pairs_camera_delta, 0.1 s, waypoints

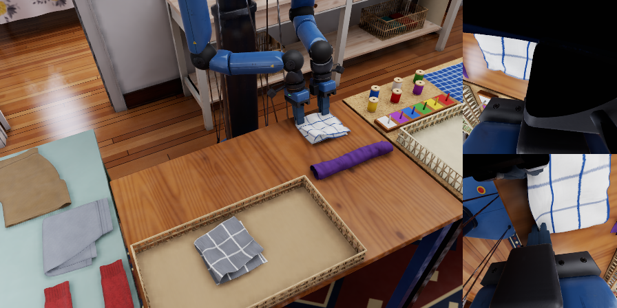R 248 -124 1330, 20 83 52, 36 43 -83, 5. L 342 -160 1351, 17 85 50, -37 -42 83, 7. Base. Camera 872, -7 -71 -70

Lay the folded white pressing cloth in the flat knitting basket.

R: position x=+0 y=-3 z=-4 rotation rx=+0.1 ry=-0.1 rz=+0.0 grip=-5 | L: position x=+1 y=-1 z=+1 rotation rx=+0.6 ry=-0.3 rz=+0.2 grip=-1 | base forward=+0 left=-1 turn_left=+0.0
